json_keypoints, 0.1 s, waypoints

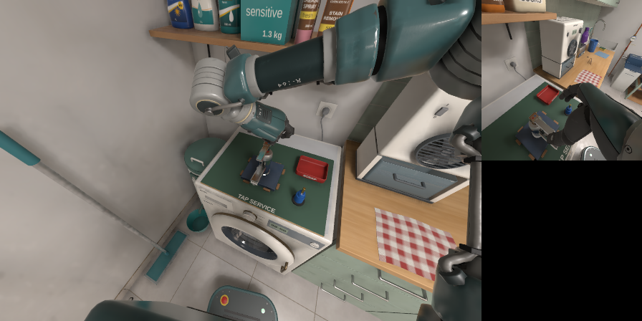R 503 16 318, 50 2 -86, 4 -100 1, 77, tips 15 0 124, 24 90 126, 6 94 125, -10 40 66, -21 39 60. Base. Head 12 48. Camera 130 14 603, 65 13 -75, 20 -98 0
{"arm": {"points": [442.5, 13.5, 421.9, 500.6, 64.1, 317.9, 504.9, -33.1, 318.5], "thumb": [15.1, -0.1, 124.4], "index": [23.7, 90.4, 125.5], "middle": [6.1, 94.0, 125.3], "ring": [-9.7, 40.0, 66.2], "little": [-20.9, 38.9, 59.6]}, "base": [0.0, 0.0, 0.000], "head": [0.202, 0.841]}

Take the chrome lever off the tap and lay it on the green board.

{"arm": {"points": [484.0, 18.6, 362.0, 546.8, 50.4, 258.1, 541.0, -22.9, 258.2], "thumb": [15.2, 11.4, 124.4], "index": [23.9, 82.1, 125.6], "middle": [6.1, 83.6, 125.3], "ring": [-9.8, 40.2, 66.0], "little": [-20.7, 38.8, 59.5]}, "base": [0.4, 0.4, 0.000], "head": [0.196, 0.839]}
